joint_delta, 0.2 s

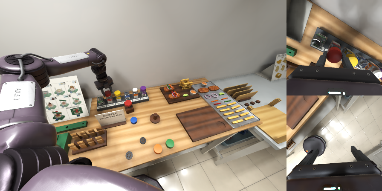R joints 6 130 -15 105 -72 37 103, 362 -506 269, 0 0 -100, 0 -100 0, 110. L joints 111 55 -126 69 -77 18 162, 535 463 123, -1 -1 -100, 86 -51 0, 47. Torso joints 765. Base. Head 20 44. Camera 132 28 619, 67 25 -70, 34 -94 0

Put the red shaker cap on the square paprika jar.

L486501502499513496502495 B500500500
